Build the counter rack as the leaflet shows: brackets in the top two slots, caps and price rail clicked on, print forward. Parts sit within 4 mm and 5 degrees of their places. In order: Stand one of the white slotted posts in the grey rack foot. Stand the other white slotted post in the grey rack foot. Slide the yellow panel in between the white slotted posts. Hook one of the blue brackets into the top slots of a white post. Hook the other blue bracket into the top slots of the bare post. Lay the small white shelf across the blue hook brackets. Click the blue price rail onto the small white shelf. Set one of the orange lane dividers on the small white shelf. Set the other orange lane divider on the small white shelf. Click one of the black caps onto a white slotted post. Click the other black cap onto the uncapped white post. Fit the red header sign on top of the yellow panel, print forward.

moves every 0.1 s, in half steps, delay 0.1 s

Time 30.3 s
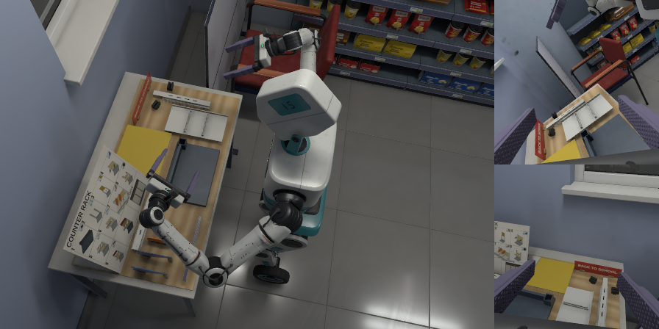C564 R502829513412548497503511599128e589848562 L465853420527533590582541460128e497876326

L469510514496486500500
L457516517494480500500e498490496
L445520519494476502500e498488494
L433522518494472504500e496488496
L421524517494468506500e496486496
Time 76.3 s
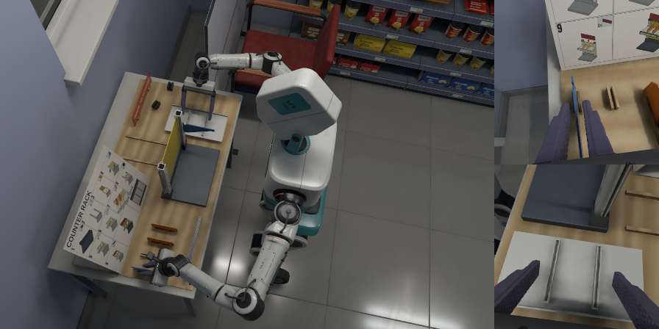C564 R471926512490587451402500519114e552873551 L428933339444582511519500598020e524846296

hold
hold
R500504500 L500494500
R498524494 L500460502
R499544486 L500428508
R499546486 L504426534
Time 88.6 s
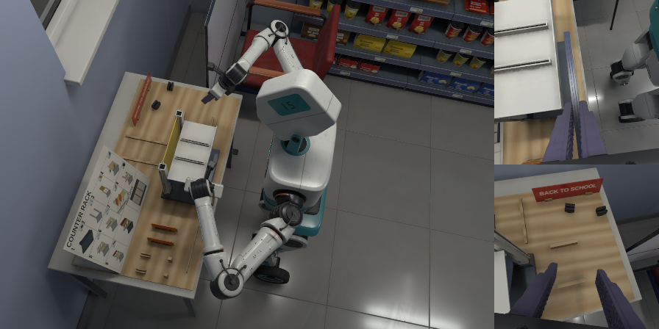C564 R486879512461589524554501584060e554833556 L489879411506590543598502481010e505830310

R532538596502516500500 L507488611e443458591
R536542594502516500500 L506494605
R541542593500516500500 L505498590
R545540589500516500500 L498512566
R553540587502518500500 L490528533
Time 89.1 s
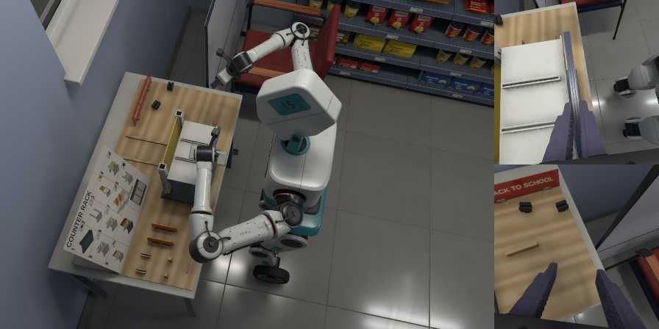C564 R495889536465589530565500576060e578842562 L491876437507590543598502481010e490820335

R559540582502520500500 L487530511
R564538578502520500500 L492516502
R570536574504520500500
R576536571504522502500e588512473 Le500500502
R582534565502522502500e586514467
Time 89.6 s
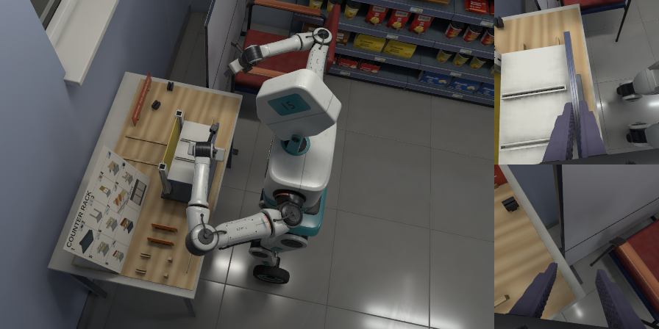C564 R512901561472588537579499562060e602845559 L490881444506590544598503481010e487822339

R585532559502522502500e586512461
R591530555504522502500
R591528551504522502500
R572522538504518500500
R535510518
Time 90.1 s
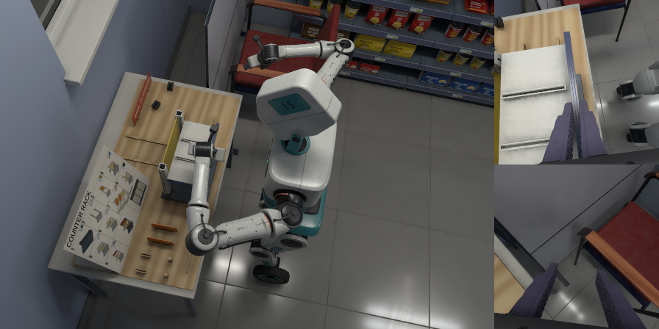C564 R536910577478587544590500544060e626847548 L490881444506590544598503481010e487822339

R506502502500502500500
hold
R500500500
L498500500
L496502500
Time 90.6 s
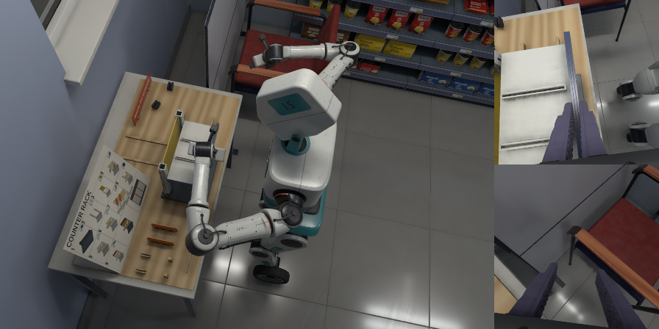C564 R540911579480587546591500541060e629847546 L490881444506590544598503481010e487822339

L494506498
L496512498
L498516500
L500516500
L500512500
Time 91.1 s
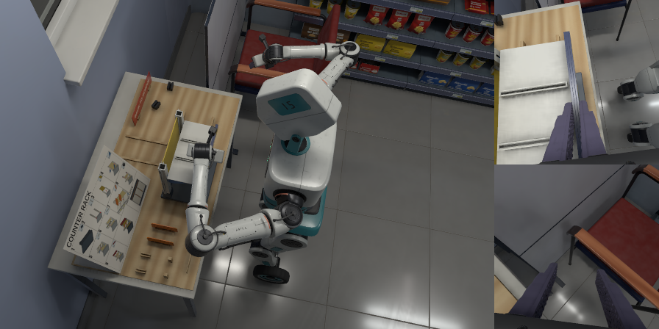C564 R540911579480587546591500541060e629847546 L489884444506590544598503481010e487824339

L500506500
L500502500
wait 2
L500508500
L500516500
L500520500
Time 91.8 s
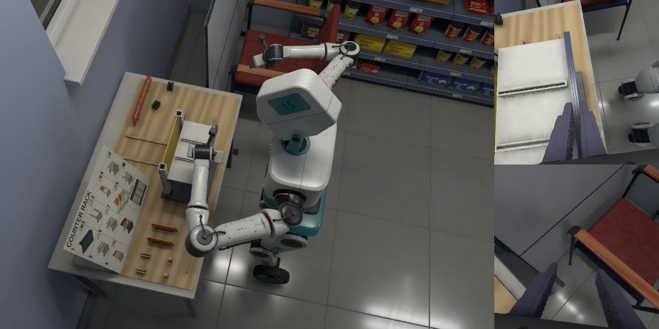C564 R540911579480587546591500541060e629847546 L489886444506590544598503481010e487824339

L500526500
L500526498
L498520498
L498506498
L498492498
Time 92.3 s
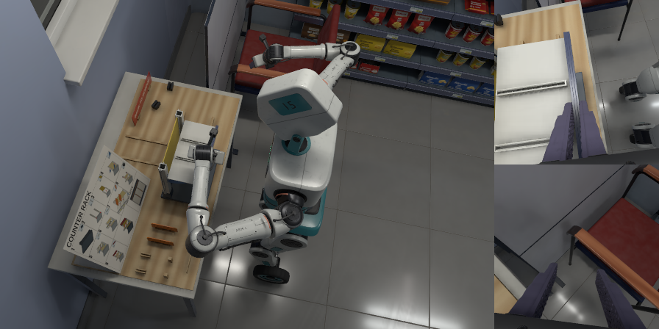C564 R541911579479586546591500541060e629847546 L489886444505589545598504481010e486825339

L500490498
hold
hold
hold
L498500502e502492500
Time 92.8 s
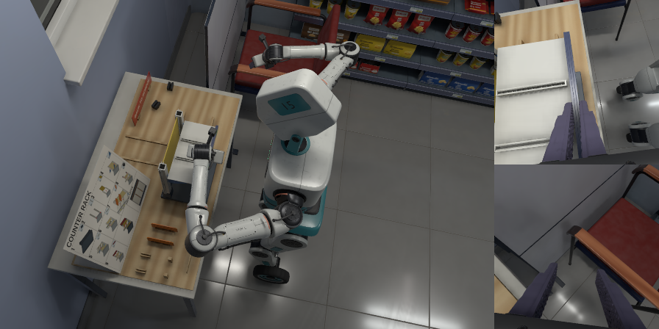C564 R540911579480587546591500541060e629847546 L489885443507590543598502481010e486825339

L496504502500500502520
R500500500 L498504500
hold
hold
L500494498
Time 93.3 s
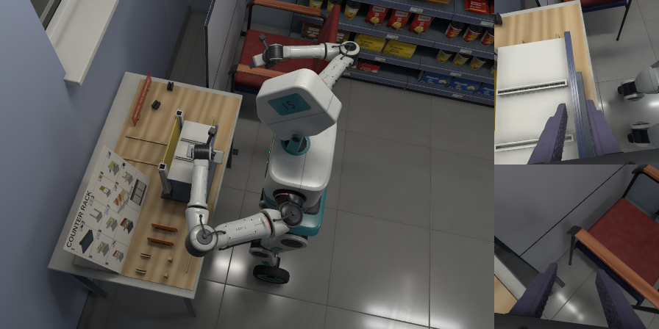C564 R540911579480587546591500541060e629847546 L488886444506590544598503481030e487824339

L497460488500498500500
L491428475498492500500
L488434473496482498500
L485458477494472498500
L479474475492466498500
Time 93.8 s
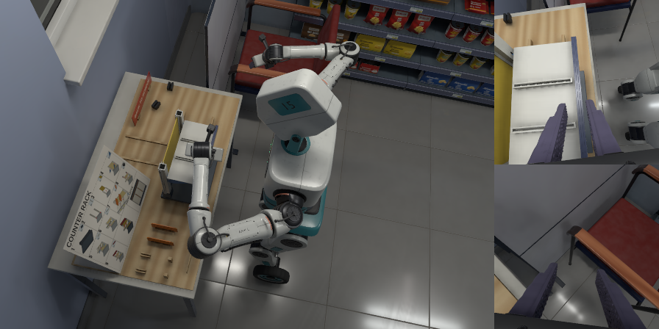C564 R540911579480587546591500541060e629847546 L487875440504590543599502488030e489819336

L476482469492464500496
L472490458494464500500e521480477
L469500450494464500500e524486469
L463508442496464500500
L460516436496464500500
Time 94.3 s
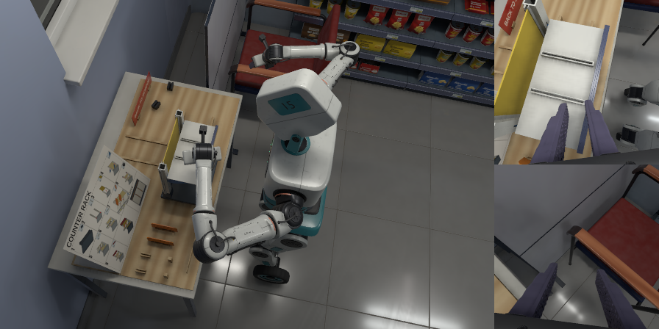C564 R540911579480587546591500541060e629847546 L480870430491593537598501521026e495814331

L456524425496464502500
L453532417498464502500
L451540415500466502500
L451546417500466502500e533530450
L454550423500464504500
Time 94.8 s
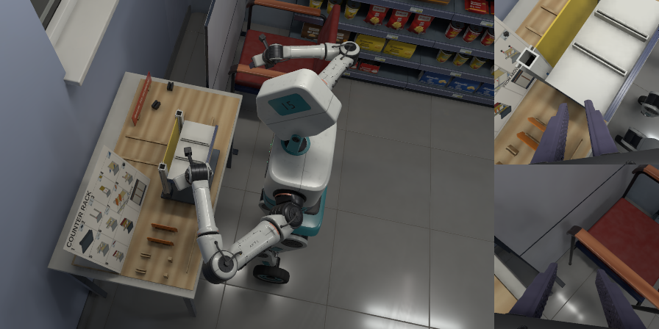C564 R540911579480587546591500541060e629847546 L469876411480593531587502550026e502820316

L458552431500464504500
L463556440500464504500
L465558450502464504500
L468560458504466506500
L472562464504466506500
